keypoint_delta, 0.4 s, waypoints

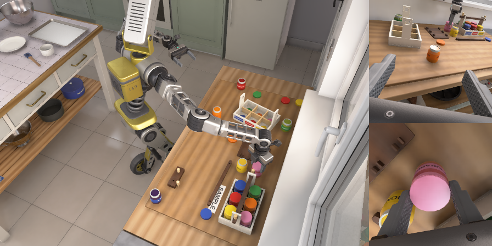R 295 1248 853, 1 100 0, 57 0 -82, 50. L -29 1125 1523, 59 17 -79, -80 0 -60, 90. Base. Camera 1328, -3 74 67, 100 4 0

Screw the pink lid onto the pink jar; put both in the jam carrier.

R500503502553500501444501500 L500500500500500499500500499 B500500500
